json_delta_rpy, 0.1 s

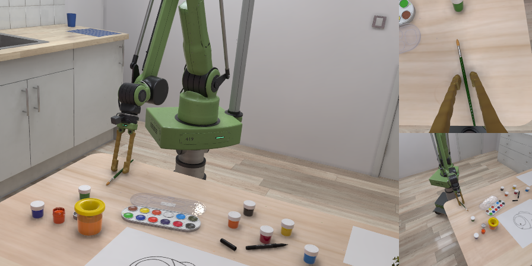R 403 -424 18, 27 -20 -94, -59 -81 0, 24. Camera 1764 -736 671, -86 38 -34, 37 93 9

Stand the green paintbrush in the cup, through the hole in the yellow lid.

{"arm": {"position": {"x": 0.1, "y": 0.4, "z": -0.5}, "rotation": {"roll": 0.0, "pitch": -0.2, "yaw": 0.0}}}
